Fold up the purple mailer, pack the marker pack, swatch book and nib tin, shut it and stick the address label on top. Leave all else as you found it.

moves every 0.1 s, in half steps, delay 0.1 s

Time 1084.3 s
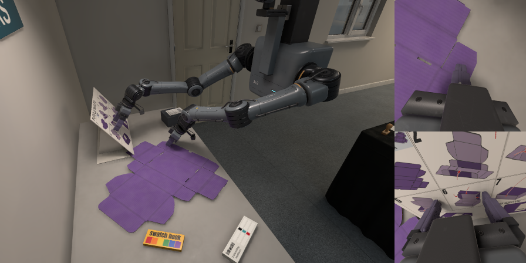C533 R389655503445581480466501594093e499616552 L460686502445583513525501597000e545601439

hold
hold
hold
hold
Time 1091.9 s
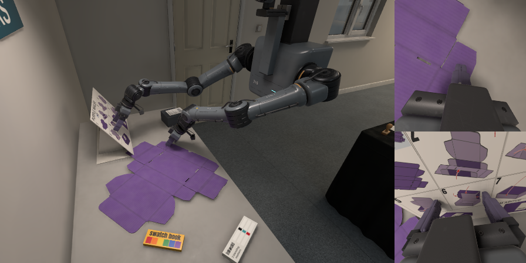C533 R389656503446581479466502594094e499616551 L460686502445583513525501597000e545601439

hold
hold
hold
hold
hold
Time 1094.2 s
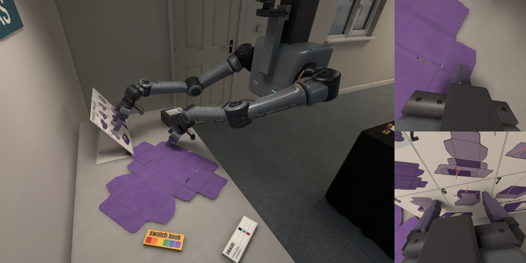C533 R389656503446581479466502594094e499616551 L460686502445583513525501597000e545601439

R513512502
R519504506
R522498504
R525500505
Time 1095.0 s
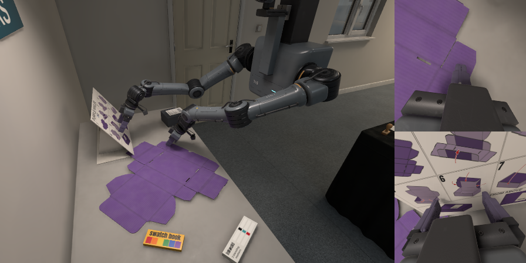C533 R396660504451586482466500594093e501620552 L460686502446583514525501597000e545601439

R547554500506498481500
R545550499507498483500
R534538500505498488500
R525524500502500492500
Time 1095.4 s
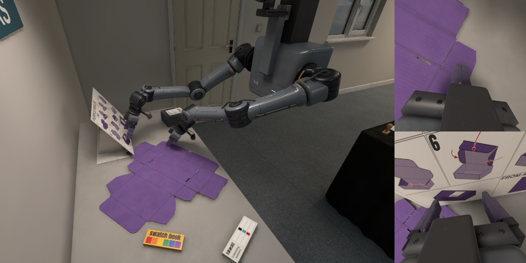C533 R403669504462591486465500594093e502621549 L461686502446583514525501597000e545601439

R516514501502500495500
hold
hold
hold
hold
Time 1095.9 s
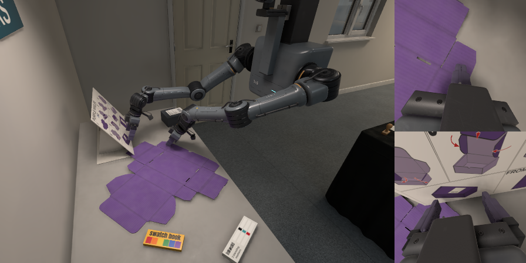C533 R405672504465593487465500594093e503622549 L461686502446583514525501597000e545601439

hold
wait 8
R498502496
R490502494500498500500
R487502493
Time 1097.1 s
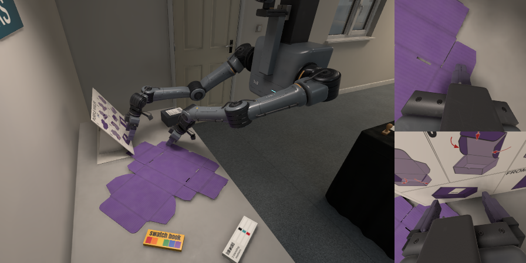C533 R405672504465593487465500594093e502621548 L461686502446583514525501597000e545601439

R490504494
R493504495
R495504496
R495506496
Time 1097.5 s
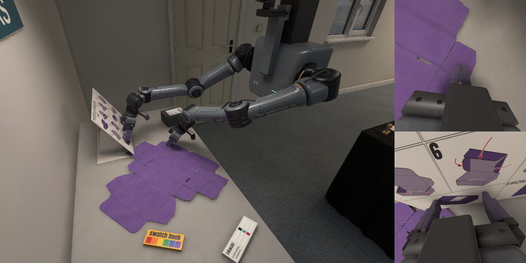C533 R401671502465593486464500593093e499616546 L461686502446583514525501597000e545601439

R491506496
R488502495
R486498494
R485494492
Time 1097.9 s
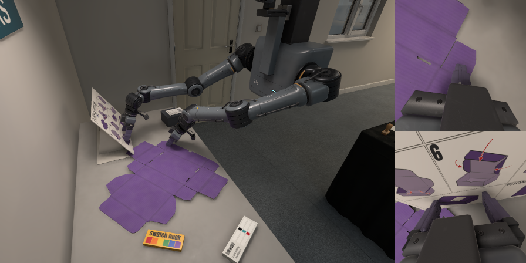C533 R400671502467593487463500593093e498614545 L461686502445582513525501597000e545601439

R485490492
R485490492
R485490492
R482492491
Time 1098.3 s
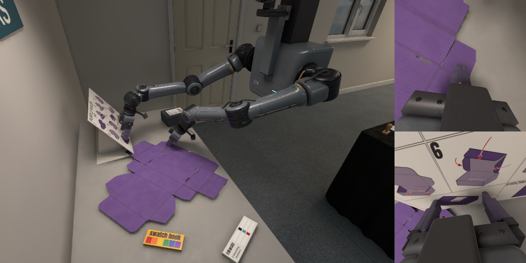C533 R399669501467594487462500593093e496611544 L460686502445582513525501597000e545601439

R482496491
hold
hold
hold
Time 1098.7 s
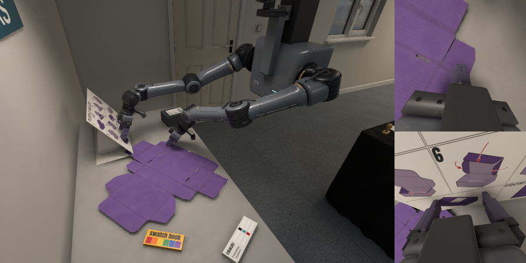C533 R397668500468594486461500592093e495608543 L461686502445582513525501597000e545601439

hold
R492502498
hold
hold
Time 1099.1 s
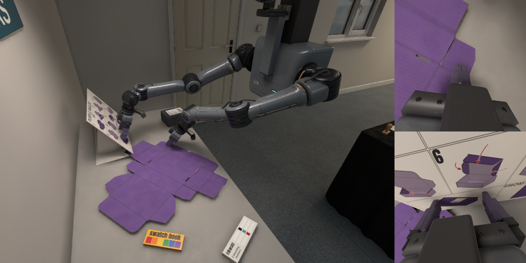C533 R397668500467593486461500592093e495608543 L460686502445582513525501597000e545601438

hold
hold
hold
hold
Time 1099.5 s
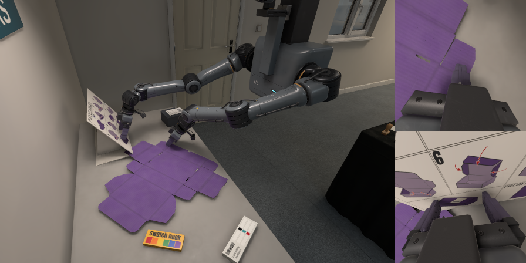C533 R397668500467593486461500592094e495608543 L460686502445582513525501597000e545601438

hold
hold
hold
hold
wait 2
